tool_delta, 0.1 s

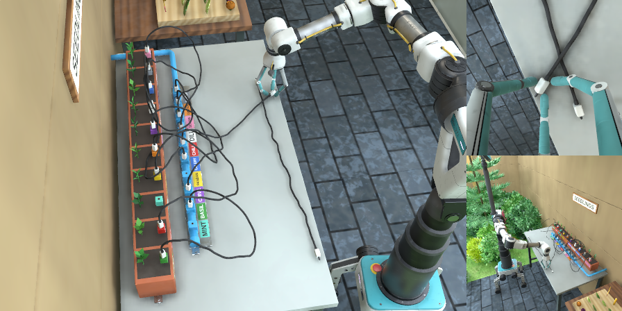R 151 1479 1492, 0 100 0, -75 0 66, 27, tips 0 -20 200, 17 10 200, -17 10 199. Base. Camera 2294, 0 78 62, 100 0 0

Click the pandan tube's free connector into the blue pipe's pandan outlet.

R500500505500500500499t500500499i500500500m500500500
